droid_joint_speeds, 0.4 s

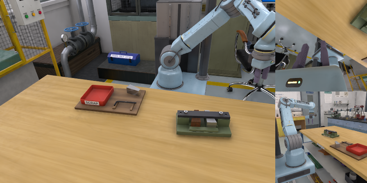R joints -97 44 -80 92 17 97 114, 372 397 148, 0 4 -100, 75 -66 -3, 35. Torso joints 364. Camera 1150 225 549, -78 -32 -53, -34 94 -7

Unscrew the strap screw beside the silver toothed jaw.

[0.48, 0.10, 0.00, 0.00, 0.06, 0.00, 0.04, 0.73, 0.000]
